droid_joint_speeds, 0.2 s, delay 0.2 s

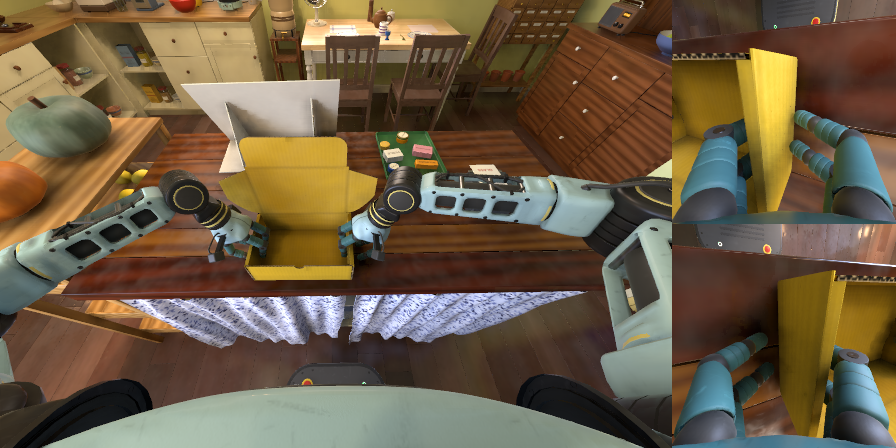R joints 85 42 -100 112 90 -59 -22, 414 -44 925, -1 37 -93, 0 93 37, 28, tips 18 -24 131, 19 20 131, -19 20 130, -19 -19 130. L joints 50 65 -60 116 87 -75 -45, 414 193 926, 0 -35 -94, 0 94 -35, 15, tips 18 18 129, 19 -13 129, -19 -12 129, -19 14 126. Torso joints 732. Base. Head -1 54. Camera 127 0 1423, 59 -1 -81, -1 -100 0

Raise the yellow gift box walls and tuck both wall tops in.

[0.41, -0.43, -0.01, -0.22, 0.27, -0.69, 0.20, 0.73, 0.000, 0.018, -0.003, 0.000, 0.000, 0.000, 0.000, 0.000, 0.000, 0.000, 0.000, 0.000, 0.45, -0.39, -0.10, -0.01, -0.15, -0.86, 0.37, 0.88, 0.000, 0.000, 0.000, 0.000, 0.000, 0.000, 0.000, -0.017, 0.000, 0.000, 0.000, 0.000, 0.005, 0.000, 0.000, 0.00, 0.00, 0.00]
